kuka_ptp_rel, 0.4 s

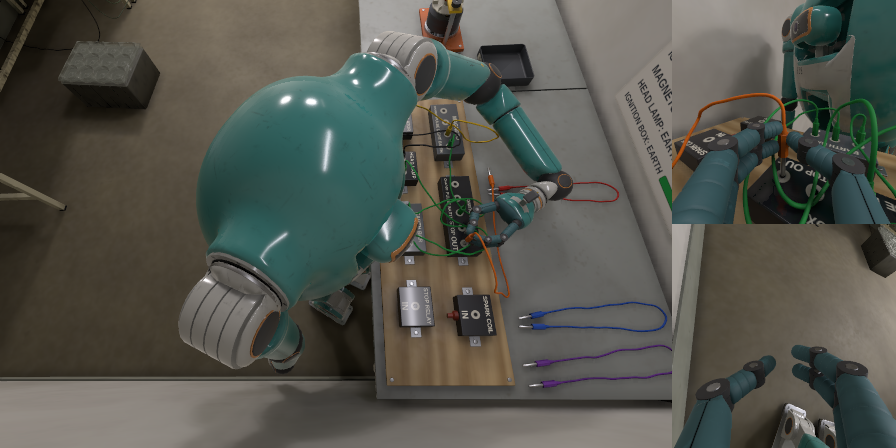R joints 21 0 123 23 91 42 21, -128 -315 360, -67 7 -74, -38 82 43, 17, tips 0 -18 145, 12 16 146, -12 16 146. L joints 34 54 -35 90 145 -90 -14, 312 150 880, -49 -87 0, -87 49 -3, 5, tips 0 11 145, 12 -10 146, -12 -12 146. Torso joints 452. Base. Camera 193 -199 1580, -22 29 -93, 86 50 -5

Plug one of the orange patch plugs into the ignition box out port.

R: GRIP(16.7)
L: PTP_REL {A1 -0.04, A2 -1.04, A3 -0.42, A4 -2.45, A5 -0.86, A6 -1.26, A7 -1.46}
L: GRIP(0.0)
